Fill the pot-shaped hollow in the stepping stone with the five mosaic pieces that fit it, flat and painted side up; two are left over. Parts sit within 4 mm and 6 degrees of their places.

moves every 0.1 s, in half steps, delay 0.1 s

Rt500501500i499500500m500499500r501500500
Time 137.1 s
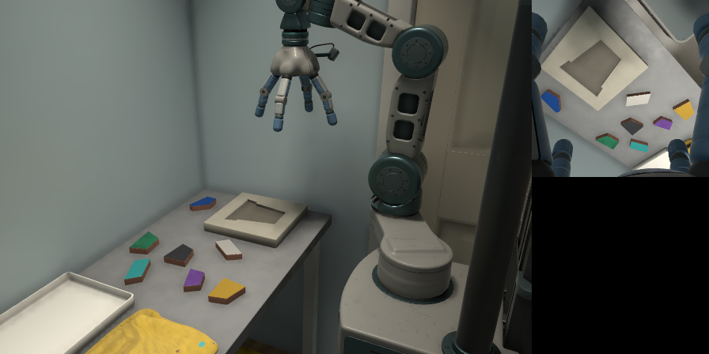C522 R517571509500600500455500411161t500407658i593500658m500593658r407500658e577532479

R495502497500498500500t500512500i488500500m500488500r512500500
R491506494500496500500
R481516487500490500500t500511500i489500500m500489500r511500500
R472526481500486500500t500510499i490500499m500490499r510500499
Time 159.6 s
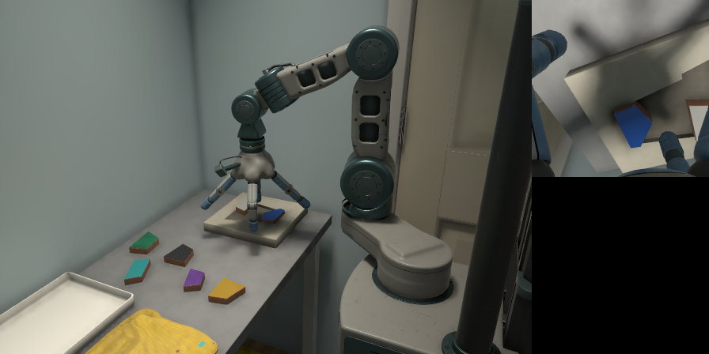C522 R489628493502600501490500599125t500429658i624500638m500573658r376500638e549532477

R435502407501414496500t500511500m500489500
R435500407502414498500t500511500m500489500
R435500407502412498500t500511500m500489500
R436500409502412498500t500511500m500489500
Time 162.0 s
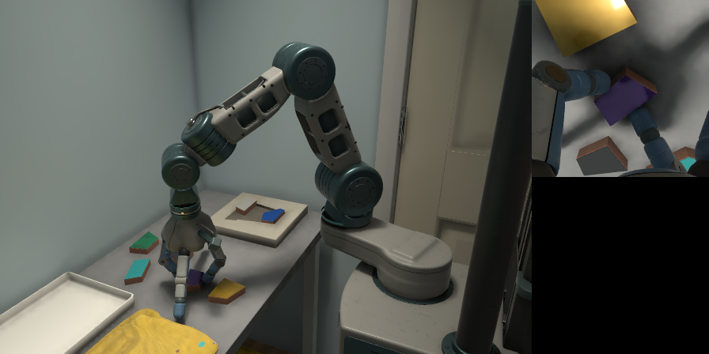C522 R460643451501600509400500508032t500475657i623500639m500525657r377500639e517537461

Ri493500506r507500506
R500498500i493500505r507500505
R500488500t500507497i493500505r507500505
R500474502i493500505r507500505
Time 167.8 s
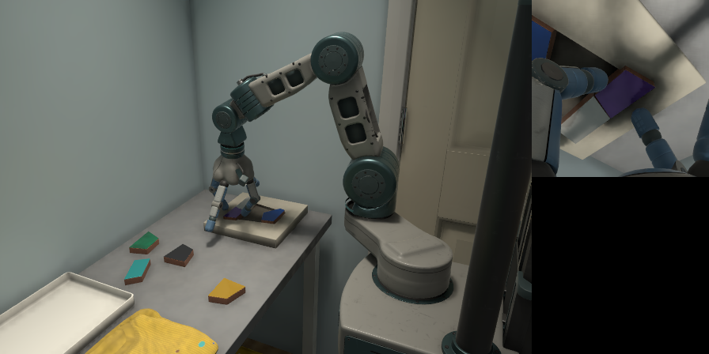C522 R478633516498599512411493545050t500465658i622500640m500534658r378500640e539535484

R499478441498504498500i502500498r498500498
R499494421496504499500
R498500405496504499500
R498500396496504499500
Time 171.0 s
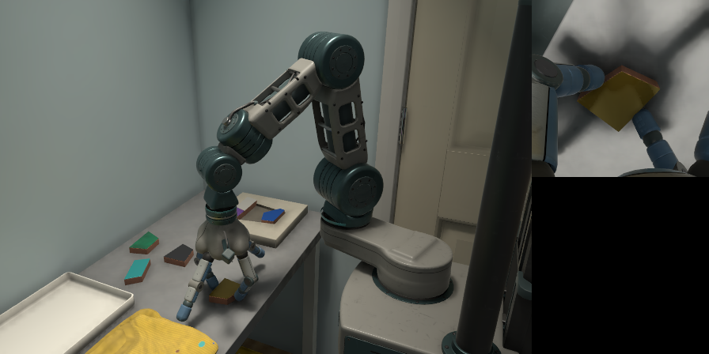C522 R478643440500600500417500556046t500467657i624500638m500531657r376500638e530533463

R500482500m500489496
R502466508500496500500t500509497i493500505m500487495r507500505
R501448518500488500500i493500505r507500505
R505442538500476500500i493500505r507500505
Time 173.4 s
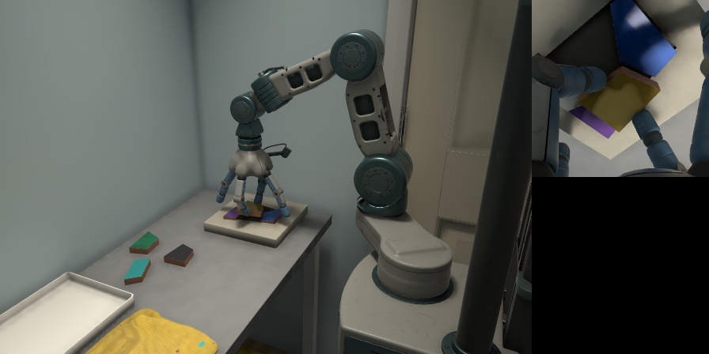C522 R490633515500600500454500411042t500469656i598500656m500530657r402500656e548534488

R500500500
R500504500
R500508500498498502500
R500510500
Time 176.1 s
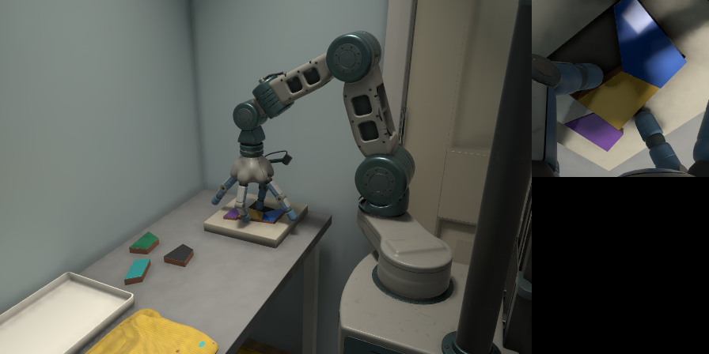C522 R490638515499600497456496410052t500465657i618500643m500535657r382500643e546535490

R500490500
R500478498t500499500i503500497
R489462494500508500500t500502499i501500500m500495499r500500501
R474450491500516500500t500502500i501500499m500498500r499500499
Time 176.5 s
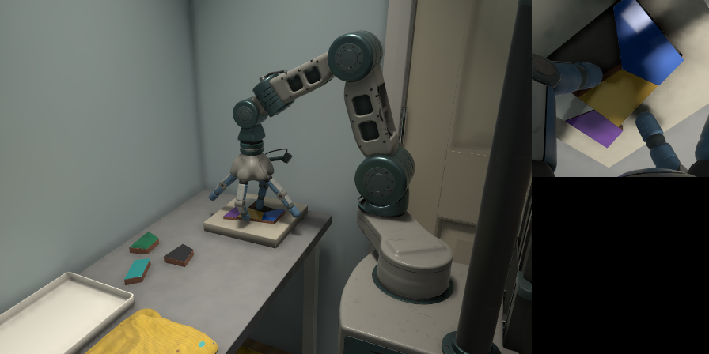C522 R490635515499600497455496411054t500464657i623500638m500536657r377500638e548535489

R452464483502530500500t500502500i499500501m500497499r500500501
R432486476502542500500t500500501i500500499m500501501r499500499e457508498
R412500468500552498500t500501500i499500501m500497500r501500500
R401502464500560498500t500499501i501500499m500502501r500500499
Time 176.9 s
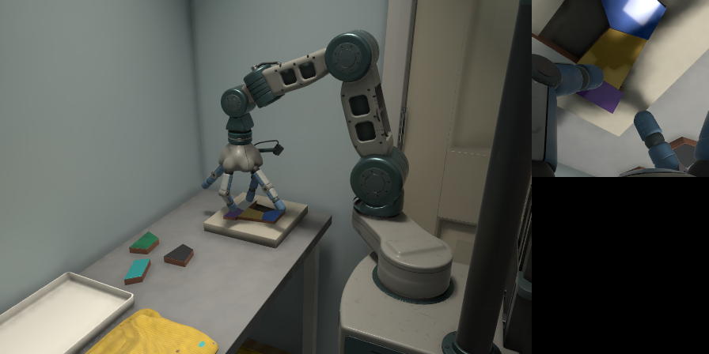C522 R478629511498600498434497425049t500465657i623500639m500534657r376500638e539536488

R392502460502566500500t500500501m500501500
R392500458502568500500r499500499
R394500459502566500500r501500501
R393500462500566500500t500500499r499500500
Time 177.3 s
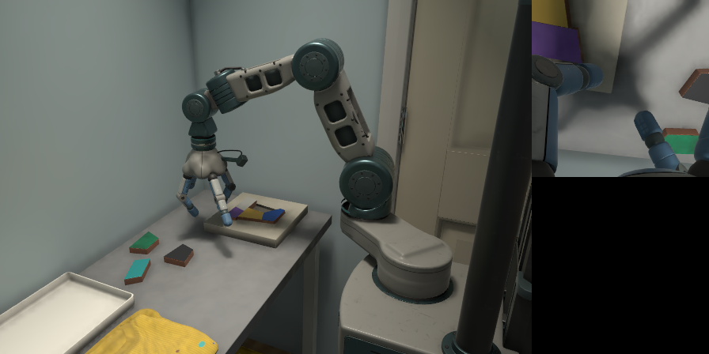C522 R456629502499600499407499463050t500465658i624500638m500534657r376500638e520540484

R392500460500566500500r500500501
R395502461502566500500
R408508465502558500500
R425514472500546502500
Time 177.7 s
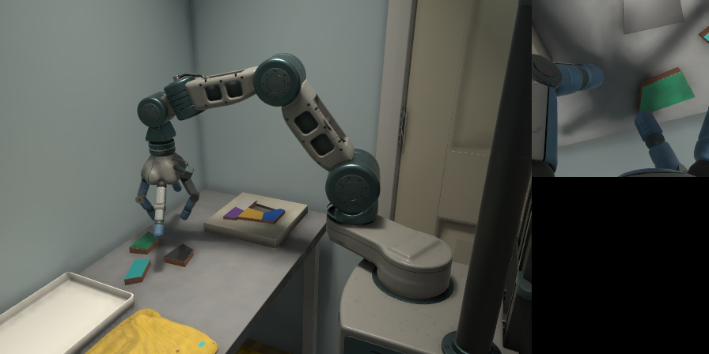C522 R434629494501600500401501511050t500465657i624500638m500534657r376500638e500548478

R450516483500532502500
R469514490500520502500
R485510495
R496504499500502502500
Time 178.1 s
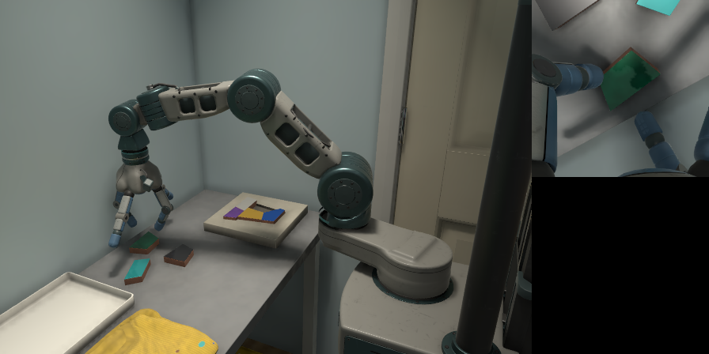C522 R425632490501600500405501532050t500465657i624500638m500534657r376500638e494553476

hold
hold
R500520500
R500540500
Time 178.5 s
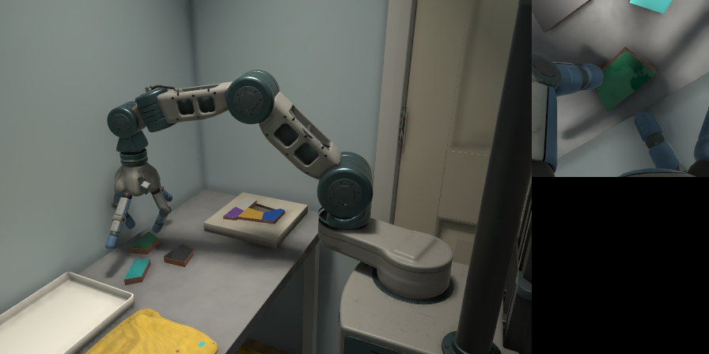C522 R424633490500600500405500532050t500465657i624500638m500534657r376500638e493553476

R500548500
R500542500t500504500m500496500
R502528500
R502514502t500504500
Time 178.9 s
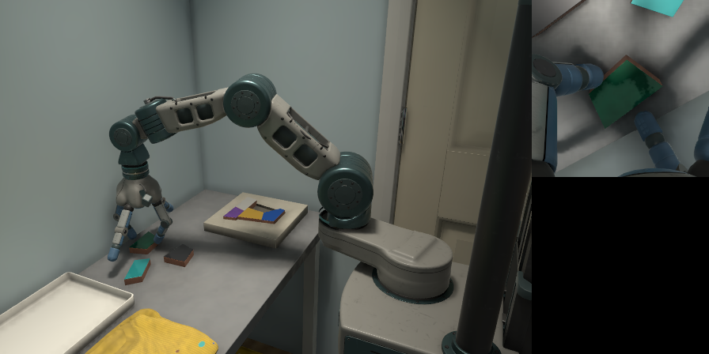C522 R424642490500600500405500532047t500467657i624500638m500533657r376500638e492555477

R500504502t500504500m500496500
Rt500501500m500499500
Rt500502499i499500501m500496498
R500500500t500505498i496500503m500491497r503500503
Rt500508497i493500506m500487495r507500506
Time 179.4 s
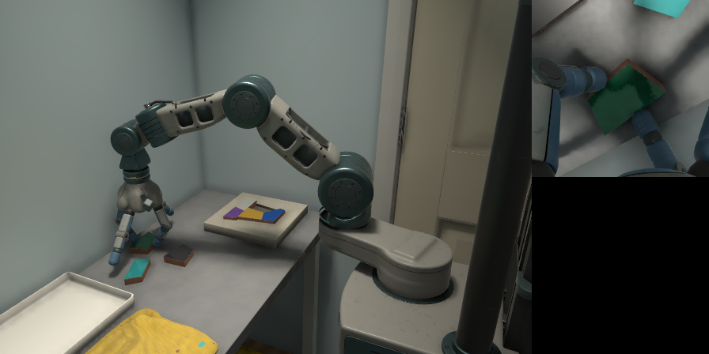C522 R424643490500600500405500532042t500470657i623500639m500530657r377500639e492555477

R500494500t500508497r507500506
R500482500t500508497i493500505m500488495r507500506
R507464503500506500500i493500505r507500505
R518446509500514500500i493500505r507500505
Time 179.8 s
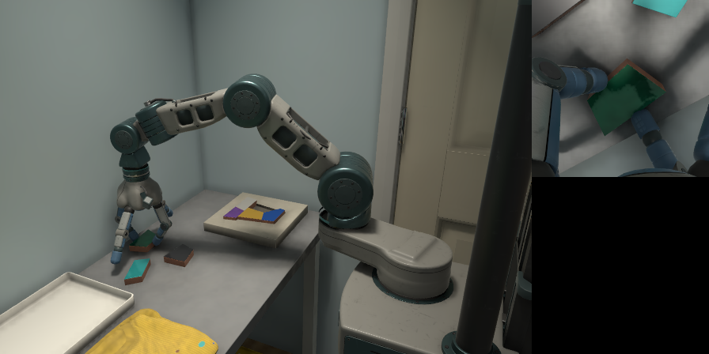C522 R425639490500600500406500533040t500470657i615500645m500529657r385500646e493554477

R536442518500526500500i493500505r507500505
R556450526500540500500i493500505r507500505
R574468535500554498500i493500504r507500504e567462520
R590484542500564498500i493500504r503500502e574464523
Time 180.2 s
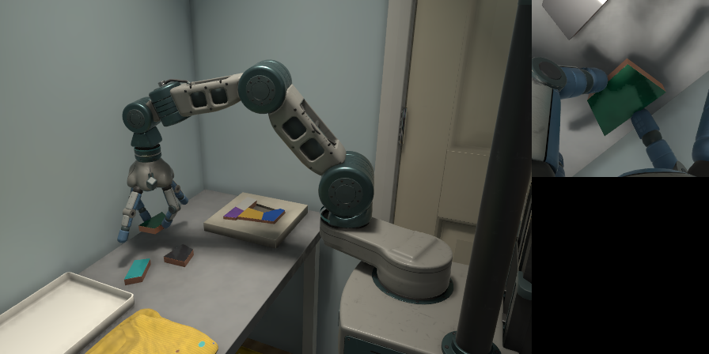C522 R436629495500600500418500558040t500470657i607500651m500529657r393500652e504546479

R599496548500570500500i493500504
R601500548500574500500i493500504r502500501
R601498548498574498500i494500503r501500500
R601498550498574498500
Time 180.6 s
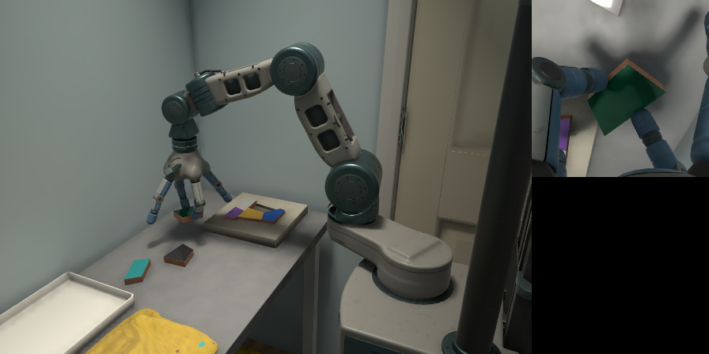C522 R456629506499600500459500591040t500470657i599500655m500529657r396500653e520538483

R601500550500574498500t500508497r502500501
R601500548500574498500r504500502
R599500548500572500500
R601498548500572500500
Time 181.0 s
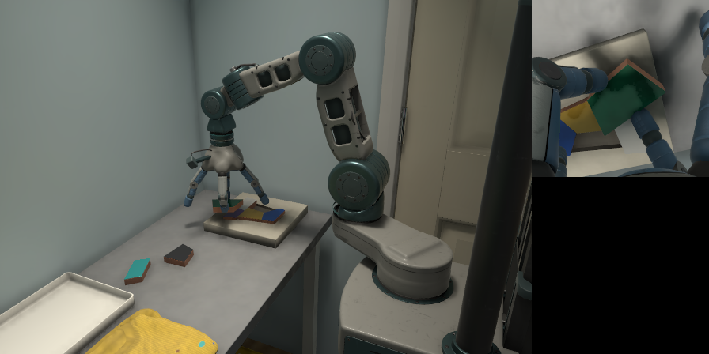C522 R478629516499600500512500599040t500470657i597500656m500529657r398500654e535534484

R592502543500566498500r503500501
R576510536500556498500
R556514526500542498500r503500501
R538514517500528498500
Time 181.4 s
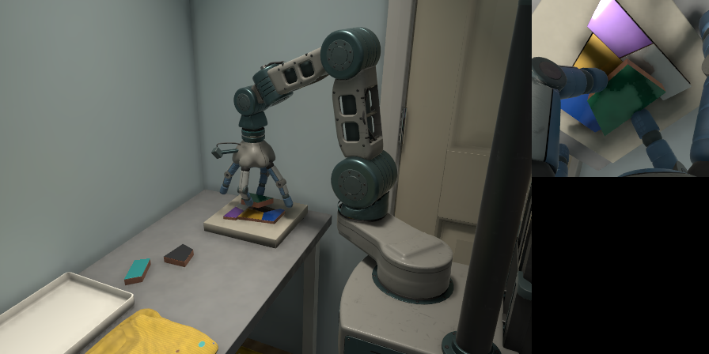C522 R494631524499600500551500586040t500470657i597500656m500529657r402500655e544533484

R520512510500514498500
hold
R502502502502500500500
hold
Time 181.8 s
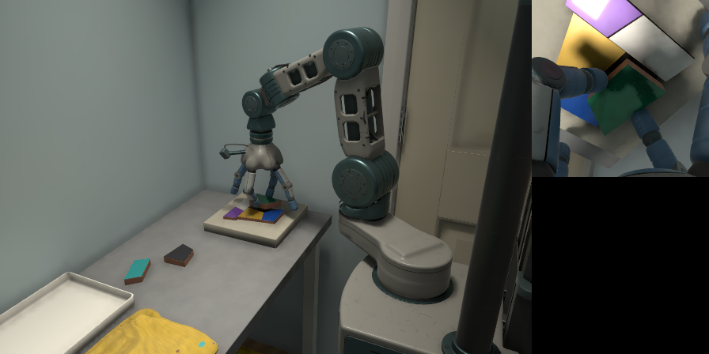C522 R497633526500600500557500582040t500470657i597500656m500529657r403500656e545533484

hold
R498498498500500500500
R498502500
R498508500
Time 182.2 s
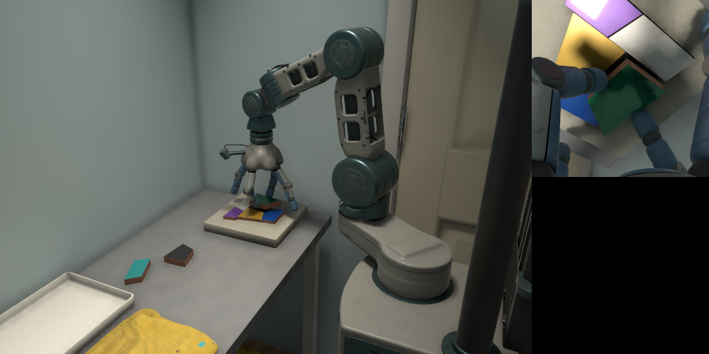C522 R497633525500600500557500582040t500470657i597500656m500529657r403500656e545533484

R500512500
R500510500
R498508498
R497508496498500502500
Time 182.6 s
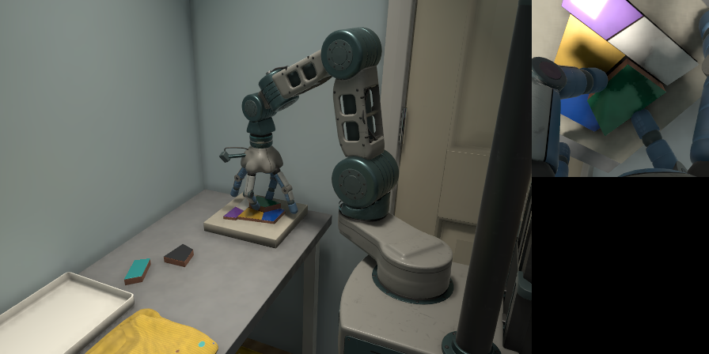C522 R496635526500600500557500582040t500470657i597500656m500529657r403500656e543533485

R500508498489500508500
R503506504482502514500
R505504505484502511500
R503502504t500506498m500490496
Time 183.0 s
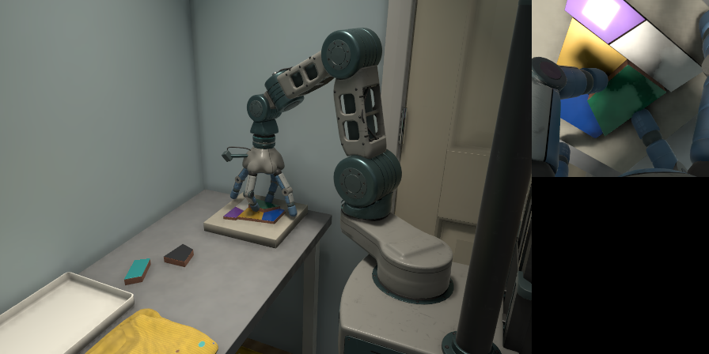C522 R496636526493599491557511581040t500471656i597500656m500530657r403500656e545534489

Rt500502499m500496499
Rt500499500m500501500
Rt500497500m500503500
hold
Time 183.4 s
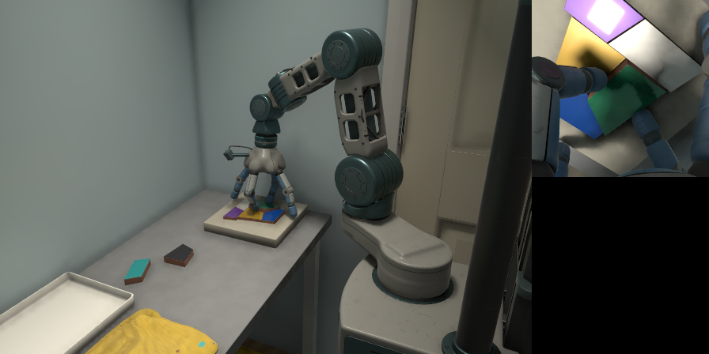C522 R496637526493599490557512581044t500469657i597500656m500531657r403500656e545534489

hold
Rt500498500i513500493m500502500r488500493
Rt500498501i518500490r485500492
Rt500498501i518500489m500502501r480500488
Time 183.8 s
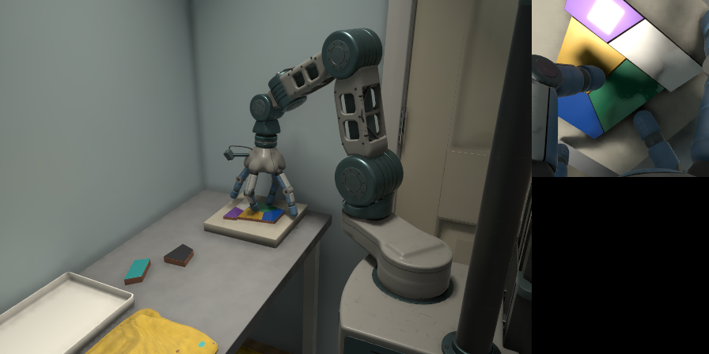C522 R496636526493599491557512581048t500467657i606500651m500533657r395500651e545534489

Ri514500490r484500489
Rr488500491
Ri506500495
R500496500i504500496
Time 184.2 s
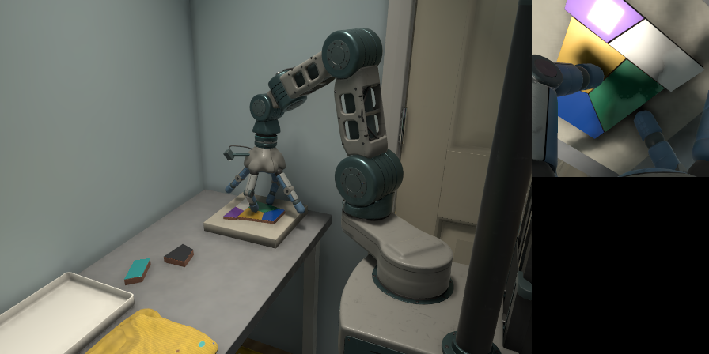C522 R496636526493599491557512581050t500465657i620500642m500534657r378500640e545534489

R500484500i503500497m500502500
R500466498506500497500i502500498m500501500r499500499e515496485
R502448498514500489500i502500498r499500499
R506430491518500486500t500489500m500510500r499500499
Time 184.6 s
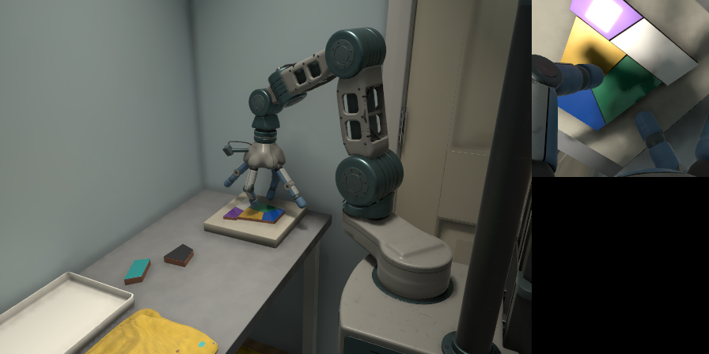C522 R497630526496600495557506582051t500465657i623500639m500535657r377500639e547533485

R514418477t500477500m500522500
R528414464t500477500m500523500r499500499
R544420451500500498500
R551434439
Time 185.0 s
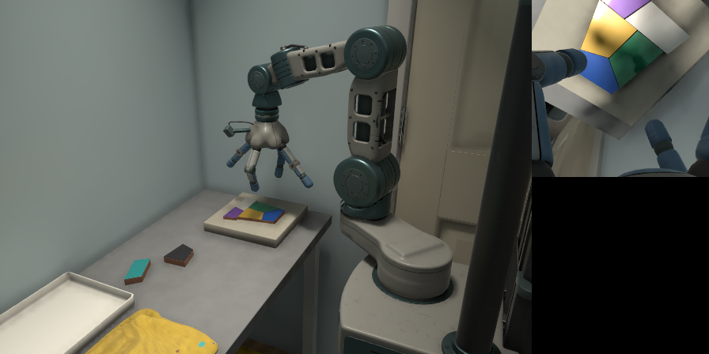C522 R502613519499600500558500582095t500442658i624500638m500556658r376500638e558532474

R556448432
R551462439
R540478454
R527488470
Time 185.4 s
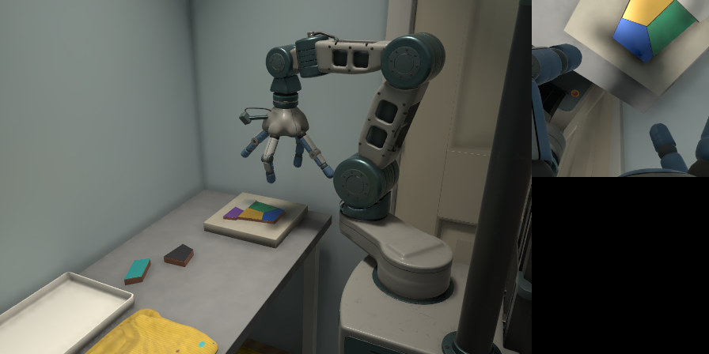C522 R513604507499600501558500582099t500441658i624500638m500559658r376500638e571535464

R513496485
hold
hold
hold
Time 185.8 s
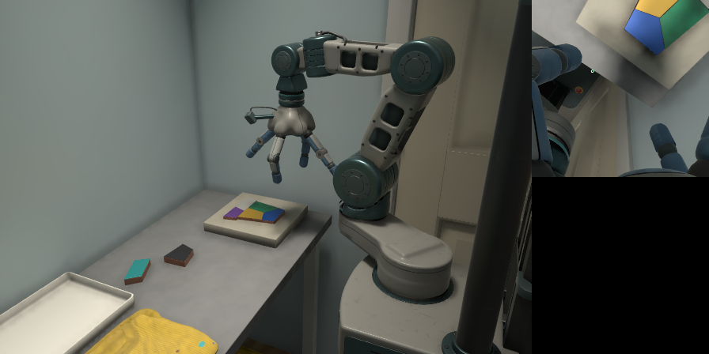C522 R514604505500600500558500582099t500441658i624500638m500559658r376500638e573536463

hold
hold
hold
hold
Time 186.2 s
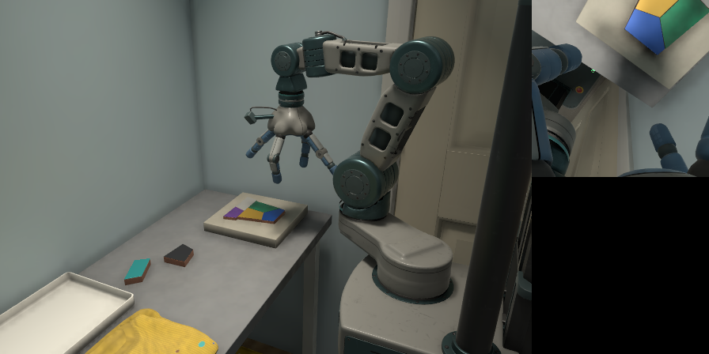C522 R514604505500600500558500582099t500441658i624500638m500559658r376500638e573536463

hold
hold
hold
hold
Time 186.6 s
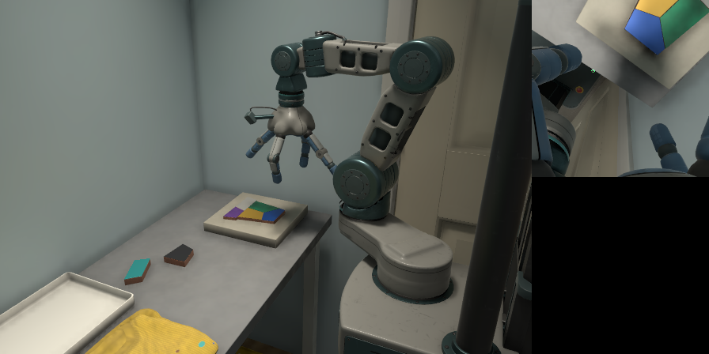C522 R514604505500600500558500582099t500441658i624500638m500559658r376500638e573536463

done
